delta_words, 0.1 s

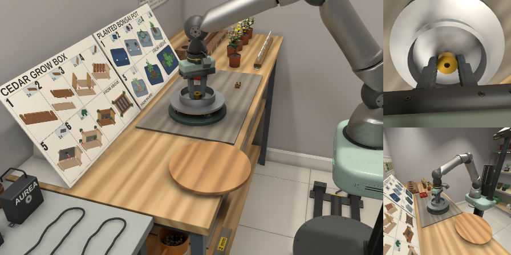R 9 559 1093, 0 100 0, -92 0 -40, 30. Base. Camera 636, -1 53 84, 100 2 0

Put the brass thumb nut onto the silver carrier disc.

R down 1 cw 25 close 30
